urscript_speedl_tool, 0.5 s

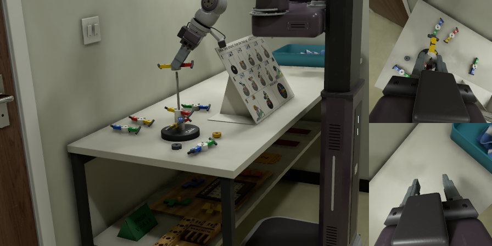R 428 346 2500, -23 80 55, 92 0 39, 60. L -41 305 1652, -56 82 10, 20 1 98, 30. Base. Camera 1350, -2 29 96, 100 6 0

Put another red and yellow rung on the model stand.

speedl(in_tool([0.000, 0.000, 0.000, 0.00, 0.00, 0.00]), a=5) # right
rq_move(93) # right
speedl(in_tool([-0.011, 0.009, 0.015, -0.01, -0.02, 0.00]), a=5) # left
rq_move(255) # left
set_base([0.000, 0.000, 0.000])
